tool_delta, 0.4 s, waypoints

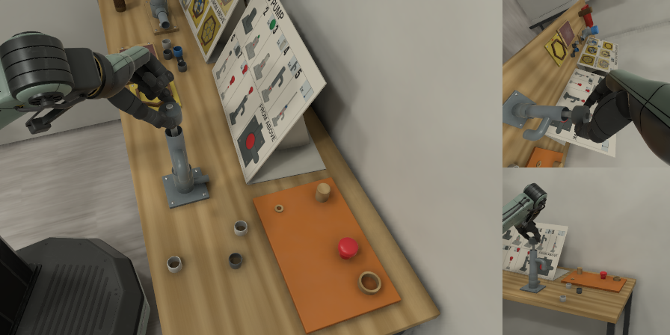R -149 505 539, 60 79 7, -11 0 99, 20, tips 20 28 149, 20 82 150, 8 54 76, -13 52 68. Base. Camera 745, 0 78 63, 100 0 0

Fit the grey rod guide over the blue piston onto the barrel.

R518499521500500501484t501513497i502488497m500499501r500500500 B500500500
